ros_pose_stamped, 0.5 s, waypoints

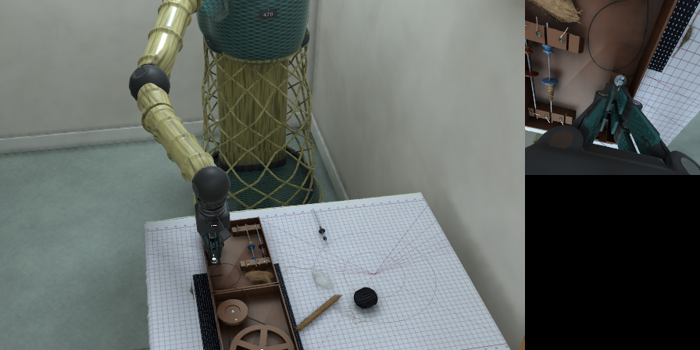R 971 -277 33, -13 0 -99, 0 -100 0, 8. Camera 2180 -366 1211, -78 14 -62, 17 99 1
pose: {position: {x: 0.9706, y: -0.2773, z: 0.0327}, orientation: {x: 0.998, y: 0.001, z: -0.064, w: 0.001}}
gripper: {position: 0.0080}

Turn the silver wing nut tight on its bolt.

pose: {position: {x: 0.9708, y: -0.2775, z: 0.0334}, orientation: {x: 0.998, y: 0.002, z: -0.064, w: 0.001}}
gripper: {position: 0.0000}
